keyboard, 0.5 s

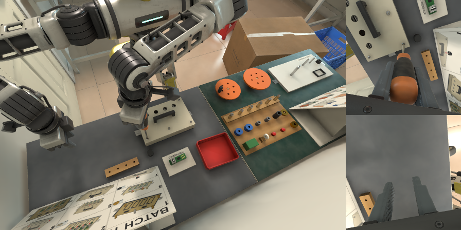R -308 538 191, 0 100 0, -40 0 92, 30. L -69 447 224, -1 100 1, -19 1 -98, 29. Base. Camera 1451, 4 88 48, 100 -5 0

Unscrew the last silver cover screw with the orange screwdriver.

L> r8 e11 x27
